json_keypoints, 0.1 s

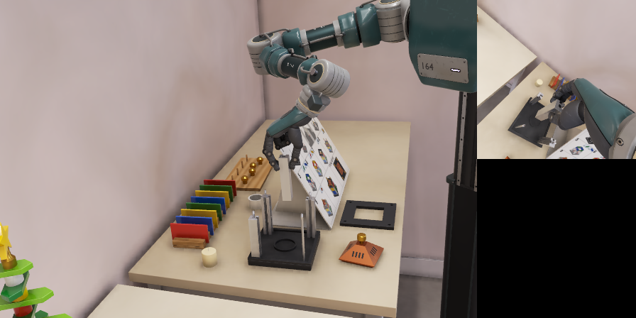R 459 -130 267, 1 1 -100, 70 -72 0, 17, tips 15 31 124, 25 64 126, 6 64 125, -10 42 56, -22 41 51. Base. Camera 1085 771 714, -45 -81 -36, -85 52 -9
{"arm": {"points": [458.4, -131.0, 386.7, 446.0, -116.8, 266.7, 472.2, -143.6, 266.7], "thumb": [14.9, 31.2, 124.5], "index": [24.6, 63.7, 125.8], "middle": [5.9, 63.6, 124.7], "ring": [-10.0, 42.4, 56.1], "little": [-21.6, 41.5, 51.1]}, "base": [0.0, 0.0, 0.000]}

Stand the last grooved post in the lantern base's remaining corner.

{"arm": {"points": [451.0, -95.8, 384.2, 442.9, -86.6, 264.3, 458.4, -103.3, 264.1], "thumb": [15.8, 42.2, 121.2], "index": [23.7, 57.9, 124.3], "middle": [5.6, 57.8, 122.2], "ring": [-10.4, 41.9, 56.6], "little": [-21.1, 41.0, 51.5]}, "base": [-0.1, -0.1, 0.000]}
